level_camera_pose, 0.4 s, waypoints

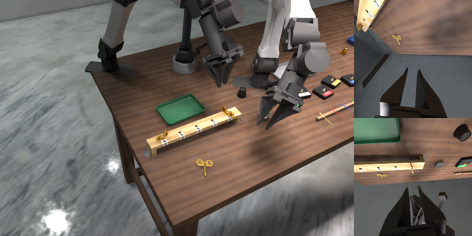R 145 528 702, 39 79 -47, 76 1 65, 24. L 246 549 545, -44 68 -59, 90 33 -30, 24. Camera 674, 1 70 72, 100 -2 0
R536632426539579453576501565024 L562637386456568441590533470024

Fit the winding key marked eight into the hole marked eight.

done
